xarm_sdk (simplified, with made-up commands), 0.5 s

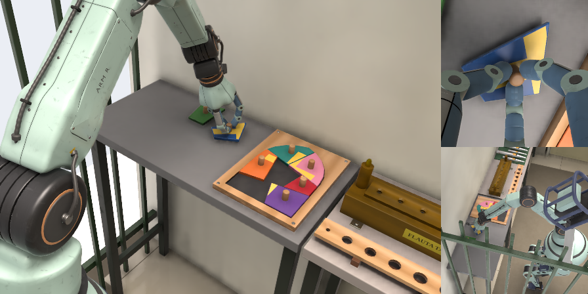R 561 73 33, 31 -17 -94, -11 -98 14, 10, tips 0 -11 146, 12 7 146, -12 7 146. Base. Camera -252 -459 678, 67 45 -60, 59 -80 6
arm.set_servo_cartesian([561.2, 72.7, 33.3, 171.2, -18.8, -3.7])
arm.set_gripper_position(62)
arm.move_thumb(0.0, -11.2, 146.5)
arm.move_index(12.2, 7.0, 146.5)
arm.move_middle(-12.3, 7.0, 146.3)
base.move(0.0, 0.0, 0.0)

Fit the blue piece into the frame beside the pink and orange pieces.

arm.set_servo_cartesian([547.0, 27.6, 78.0, 171.5, -18.4, 7.8])
arm.set_gripper_position(0)
arm.move_thumb(0.0, 0.2, 141.0)
arm.move_index(-2.1, -1.5, 138.8)
arm.move_middle(1.5, -0.7, 138.8)
